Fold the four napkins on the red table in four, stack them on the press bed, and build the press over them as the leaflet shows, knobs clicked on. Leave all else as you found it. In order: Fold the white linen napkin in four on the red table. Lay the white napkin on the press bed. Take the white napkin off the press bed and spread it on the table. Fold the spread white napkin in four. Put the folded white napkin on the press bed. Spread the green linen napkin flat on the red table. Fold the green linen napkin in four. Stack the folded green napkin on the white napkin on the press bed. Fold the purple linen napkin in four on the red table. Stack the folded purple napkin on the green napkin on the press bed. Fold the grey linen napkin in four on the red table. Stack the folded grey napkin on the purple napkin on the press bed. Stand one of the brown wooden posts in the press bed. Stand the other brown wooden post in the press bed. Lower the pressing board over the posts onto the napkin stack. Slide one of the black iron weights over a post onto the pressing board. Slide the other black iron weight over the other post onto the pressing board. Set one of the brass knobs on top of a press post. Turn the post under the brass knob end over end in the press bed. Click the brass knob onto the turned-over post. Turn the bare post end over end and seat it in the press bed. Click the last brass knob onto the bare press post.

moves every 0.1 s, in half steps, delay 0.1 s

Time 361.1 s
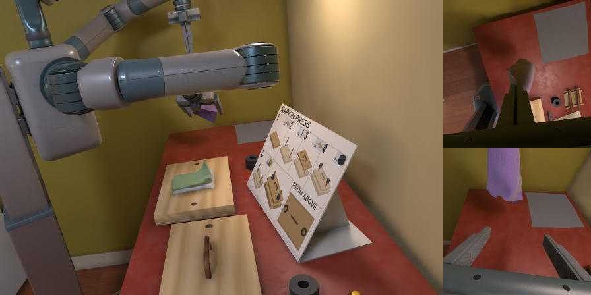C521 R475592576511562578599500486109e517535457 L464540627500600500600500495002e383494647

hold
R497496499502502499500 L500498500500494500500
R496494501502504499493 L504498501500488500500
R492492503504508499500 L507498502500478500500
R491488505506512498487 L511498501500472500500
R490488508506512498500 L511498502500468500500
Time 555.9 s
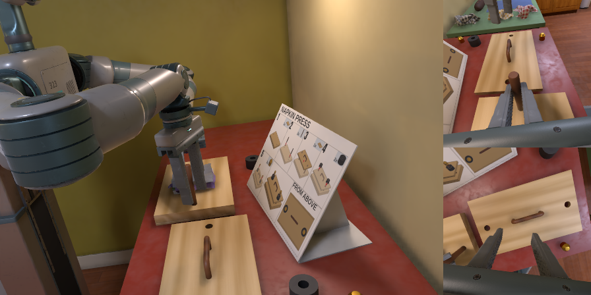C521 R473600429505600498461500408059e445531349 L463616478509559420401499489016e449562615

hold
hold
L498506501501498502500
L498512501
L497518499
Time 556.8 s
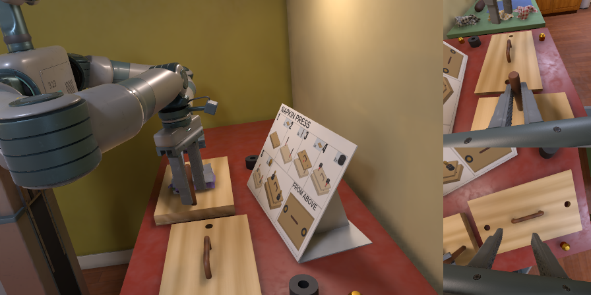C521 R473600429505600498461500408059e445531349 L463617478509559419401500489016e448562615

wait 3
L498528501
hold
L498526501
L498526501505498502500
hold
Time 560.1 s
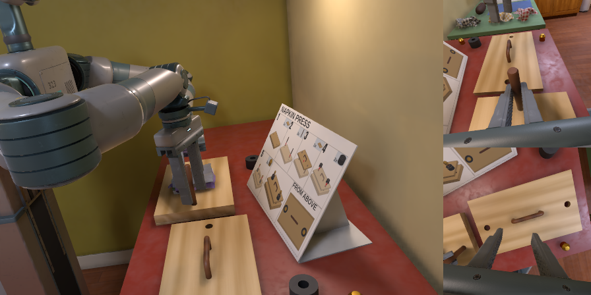C521 R473600429505600498461500408059e446531349 L463619478510557418401500488017e447565616

L499540503
hold
hold
hold
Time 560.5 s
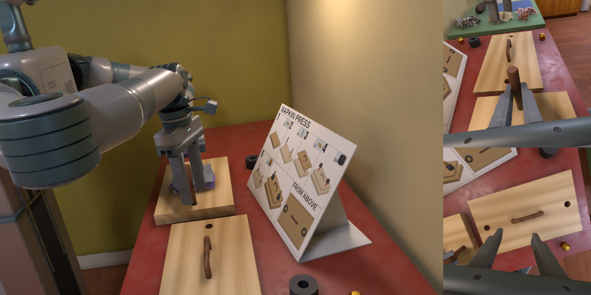C521 R473600429505600498461500408059e446531349 L463619478510557418401500488016e447565616

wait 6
L499532503
L499528503
L499526503
L499522503
L497518503
L497516503
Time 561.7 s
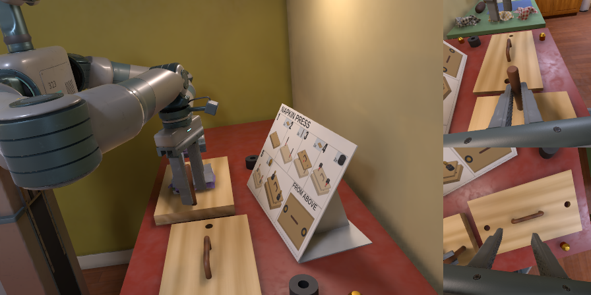C521 R473600428505600498461500408059e446531349 L463619478509557418401500488016e447565616

L497514503
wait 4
L497512503
L497508503
L498506505
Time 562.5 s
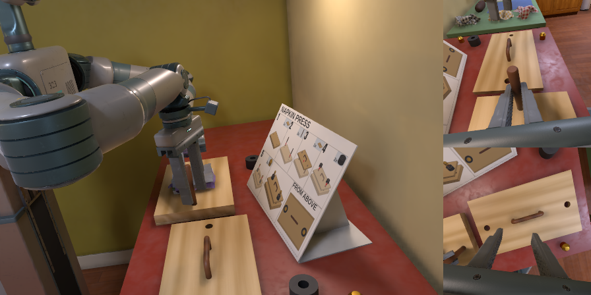C521 R473600428505600498461500408059e445531349 L463619478510558419401500488016e447565615

L498502505
L498500505
L497496503
hold
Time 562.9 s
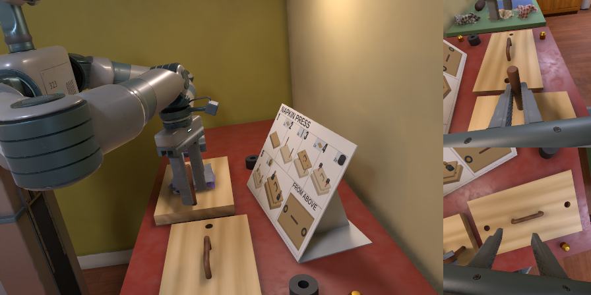C521 R473600428505600498461500408059e445531349 L463619478509559419401499488016e448565615

hold
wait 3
L497502503
L497504503
L497506503
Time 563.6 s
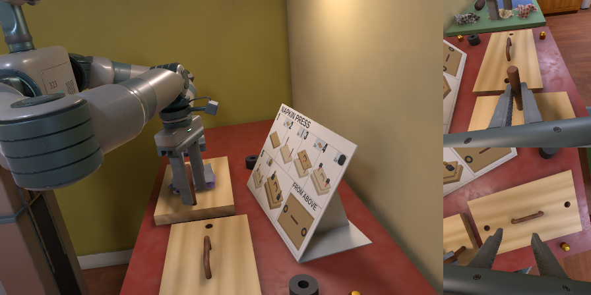C521 R473600428505600498461500408059e445531349 L463619477509559420401499488016e448565615

L497506503503500501519
hold
hold
L498498501
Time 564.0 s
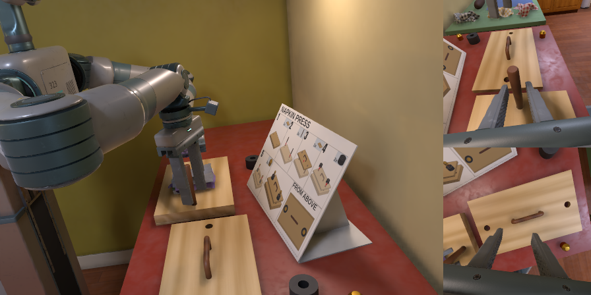C521 R473600429505600498461500408059e445531349 L463620478509560420401499488035e448565615

hold
hold
hold
hold
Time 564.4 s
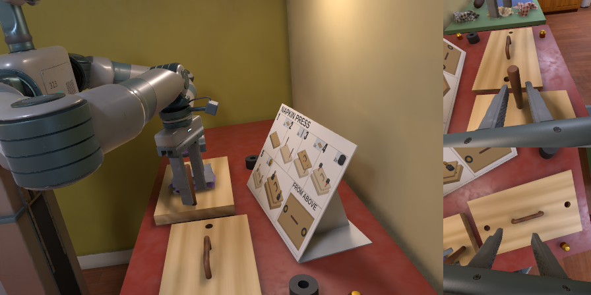C521 R473600429505600498461500408059e445531349 L463620478509560420401499488035e448565615

hold
hold
L496484514
L493470528
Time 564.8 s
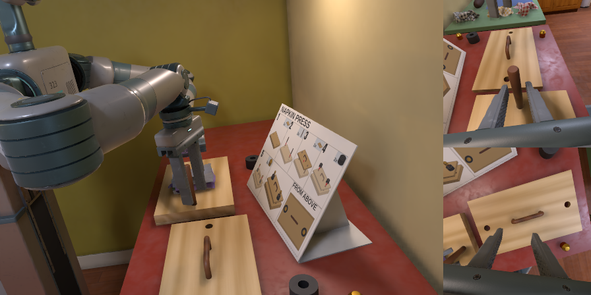C521 R473600428505600498461500408059e445531349 L463620478509560420401499488035e448564615

L491450548
L491440560500498500500
L500436568504490501500
L508438567510480503500
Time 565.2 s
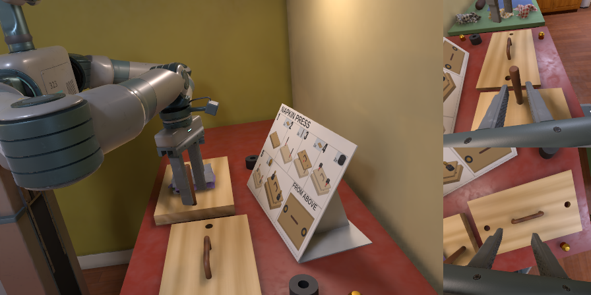C521 R473600429505600498461500408059e445531349 L462612486510560421401499487035e444555623

L522442564515472506500
L535442564516466505500
L547446562517464507500
L554448564519464506500
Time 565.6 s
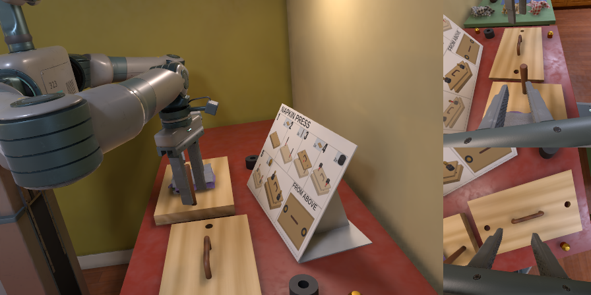C521 R473600429505600498461500408059e445531349 L466603497520566428404498471035e439548629

L557454561519464506500e503442503
L559460560519464506500e506444500
L556470557519462506500
L551480555517462507500
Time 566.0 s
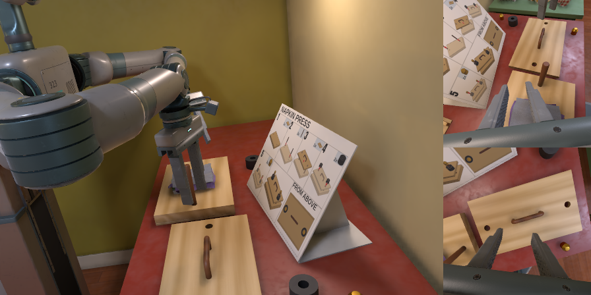C521 R473600429505600498461500408059e445531349 L476595507531574441412498452035e440539630

L543488551514464510500
L538496548512464515500
L533500548508464518500
L528502545508464518500
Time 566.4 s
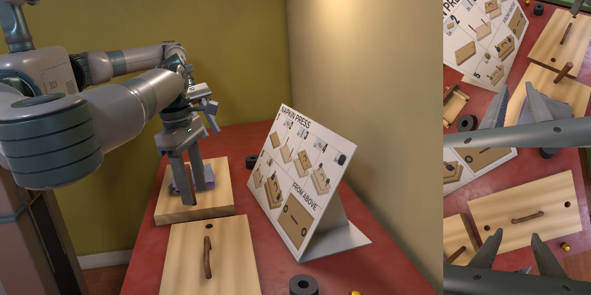C521 R473600429505600498461500408059e445531349 L483594515537581454424497435035e441535629

L526502544507464519500
L523502543507464519500
L523500543507464521500
L523500543507466521500
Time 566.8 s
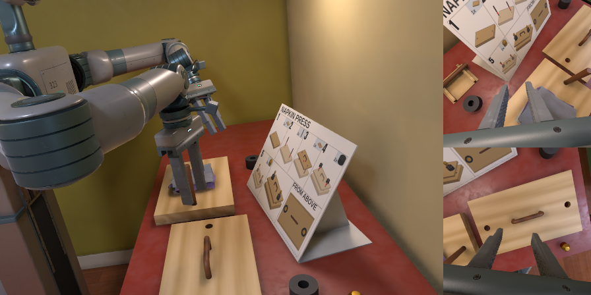C521 R473600429505600498461500408059e445531349 L488594523536586465440492420035e442533628

L523500541507466521500
L520502540507464521500e514482487
L519500538508464518500e516480484
L519500538508464518500e518480483
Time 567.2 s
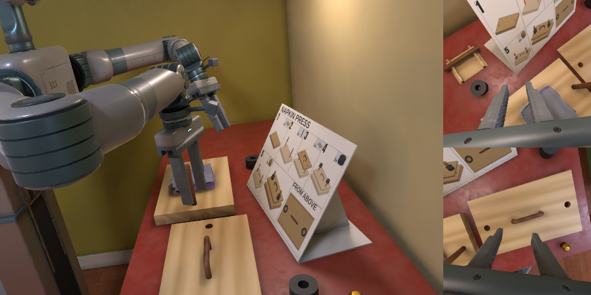C521 R473600429505600498461500408059e445531349 L492595529531592475459489410035e444530626

L517502537509464520500
L519498536507464521500
L517502537507464521500
L516500535507466519500
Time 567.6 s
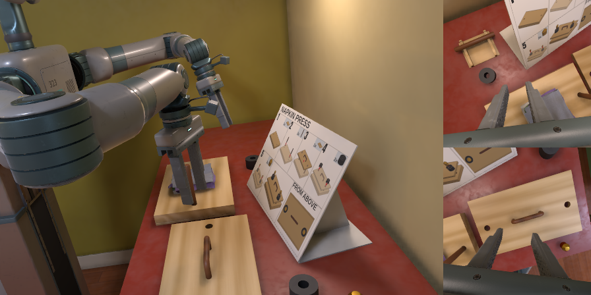C521 R473600429505600498461500408059e445531349 L495595535524596485479490403035e446528624

L518498534507466519500
L517498532507466519500
L517500532507464519500
L517500530507464521500
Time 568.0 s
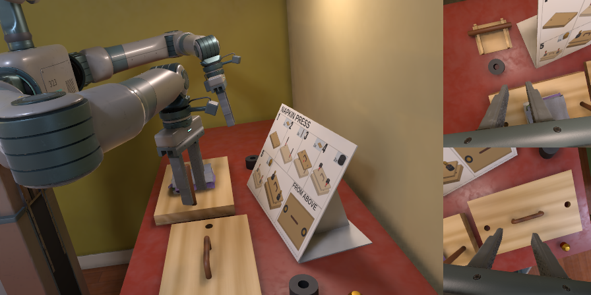C521 R473600429505600498461500408059e445531349 L499595541515599492500492400035e449526621

L519500530507464521500
L521498529507464519500
L522498526504464518500
L521498524501464516500
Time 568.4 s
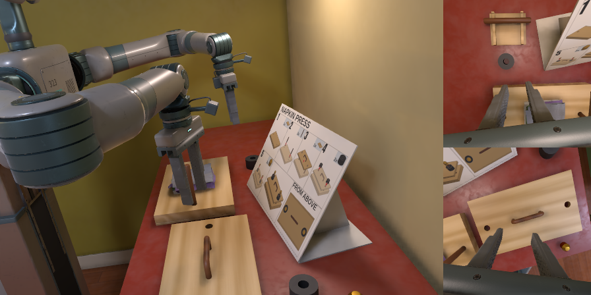C521 R473600429505600498461500408059e445531349 L502595546505600498521497402035e452526617

L523500524494464515500e509500489
L523502524492464513500
L524504521489464512500
L524506521487464511500
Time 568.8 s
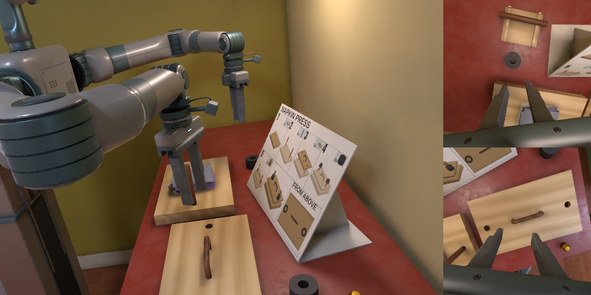C521 R473600429505600498461500408059e445531349 L506596550496600495541497409035e452526617

L524510521487462511500
L524512521487462511500
L524514521487462511500
L526516521487462511500
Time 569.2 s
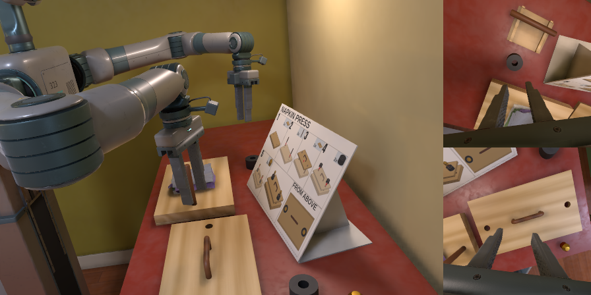C521 R473600429505600498461500408059e445531349 L511598553491599487560494420035e452529618

L528518520487464511500
L527520518487464511500
L529522516487464511500
L529522516487462511500
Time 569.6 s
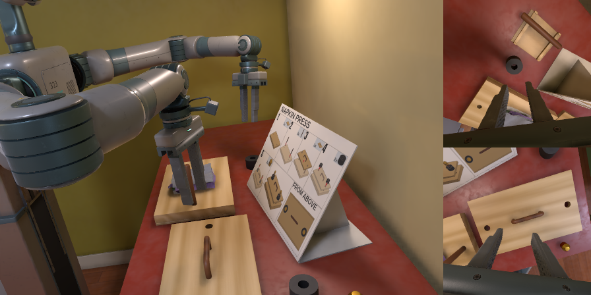C521 R473600429505600498461500408059e445531349 L516601556488597477576493435035e451533618

L531526515487462511500
L534526512487462511500
L536528511487462511500e512520485
L537530508487462511500e513522483
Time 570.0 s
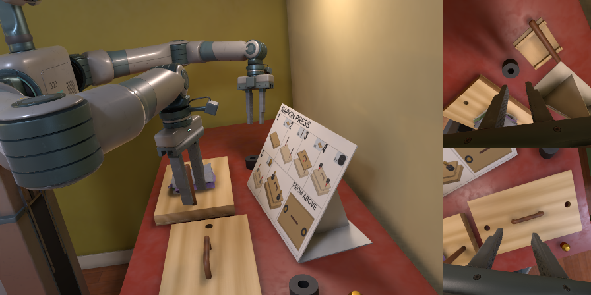C521 R473600429505600498461500408059e445531349 L521605558488594467588495453035e452538617

L541530507487462511500
L541532503487464511500
L545536501487466506500
L550540498486466503500
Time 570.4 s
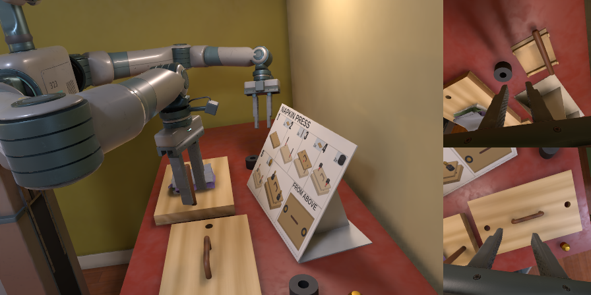C521 R473600429505600498461500408059e445531349 L528611560490590457596499473035e454542614

L556550498484468497500
L562560496483472493500
L564566497482474491500
L561568498484478491500
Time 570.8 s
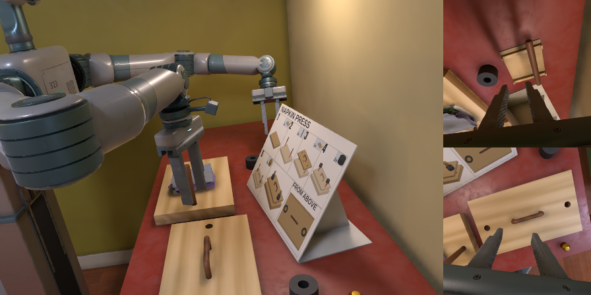C521 R473600429505600498461500408059e445531349 L538619559498585448600496491035e456550610

L552558497487482492500
L539546497491486493500
L525526498
hold
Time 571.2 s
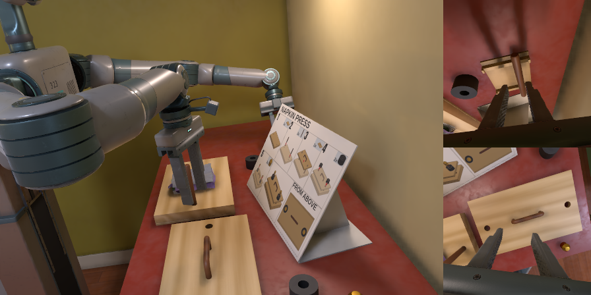C521 R473600429505600498461500408059e445531349 L547629559507581442600492501035e458557604

L502500499499498498500
hold
hold
hold
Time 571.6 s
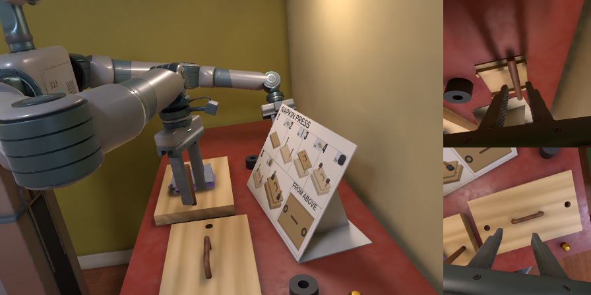C521 R473600429505600498461500408059e445531349 L548630559509581442600491502035e458558604

hold
hold
L495496498
hold
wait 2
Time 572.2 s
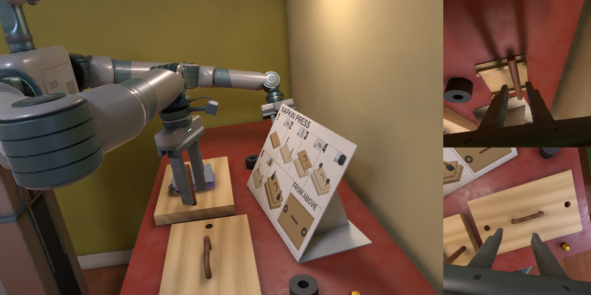C521 R473600429505600498461500408059e445531349 L547630558509581442600491503035e458558605

L498506501
L498516501
L497528499
L499536498500498500500
L499538498
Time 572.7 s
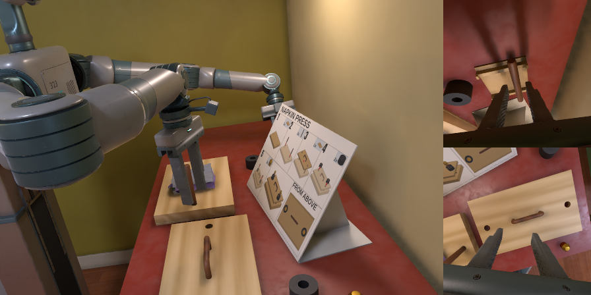C521 R473600429505600498461500408059e445531349 L548633558509581442600491503035e458560603

L497536499
L497530497
L497522499
L497512499
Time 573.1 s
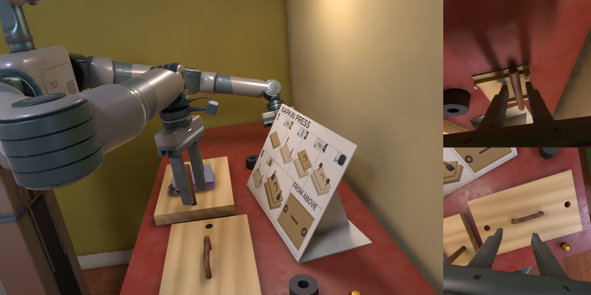C521 R473600429505600498461500408059e445531349 L548639558509581442600491503035e459563600

hold
hold
hold
L496498501498500501465
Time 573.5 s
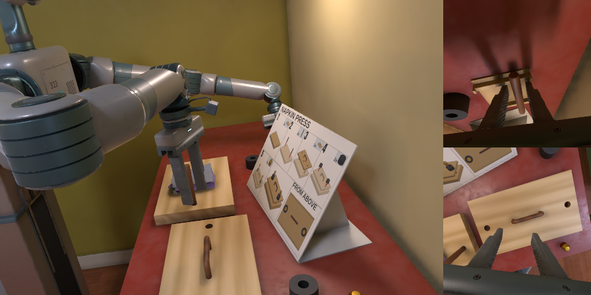C521 R473600429505600498461500408059e445531349 L548640558509581442600491503035e459564600

hold
hold
L497498499
hold
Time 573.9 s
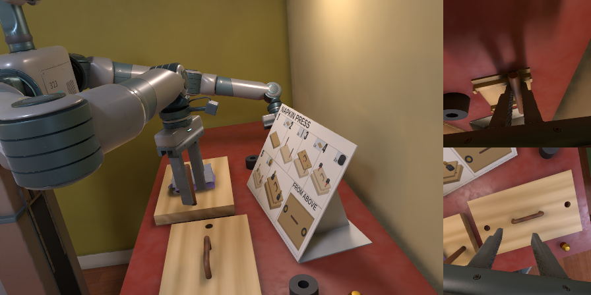C521 R473600429505600498461500408059e445531349 L548640558509580441600492503016e459564599

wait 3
L496480499e503484503
L496458501e500474513
L496430506e500458523
L493412509502502499500e500452525
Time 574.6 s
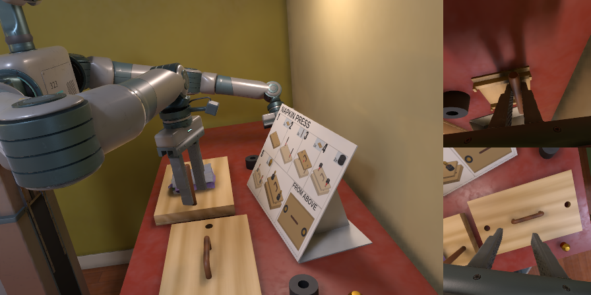C521 R473600429505600498461500408059e445531349 L548637558509580441600492504016e459560602

L481402513505510502500
L465400516509518507500
L447404518512524511500
L433412519514528510500
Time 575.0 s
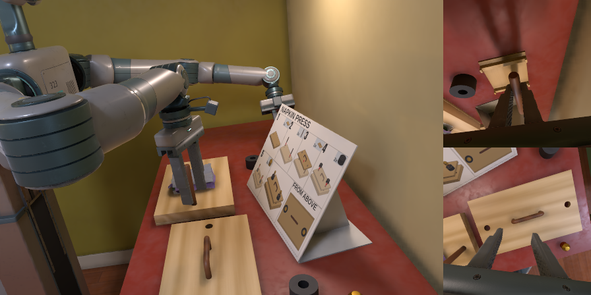C521 R473600429505600498461500408059e445531349 L545622560504582444600493497016e458550607

L429426516515530507500
L434442512516532503500
L443458507514534497500
L449466505514536493500
